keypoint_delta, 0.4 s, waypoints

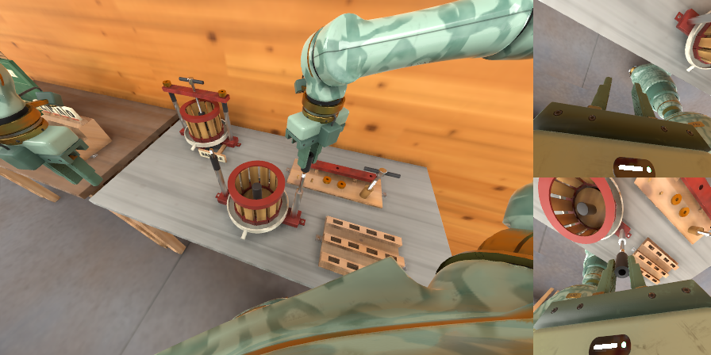R 96 298 291, 0 100 0, 86 0 51, 21. L -391 299 237, 0 100 0, 100 0 -10, 36. Base. Camera 1393, 0 78 63, 100 0 0

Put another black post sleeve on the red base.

R500518500517500511482500490 L500500500 B500500501
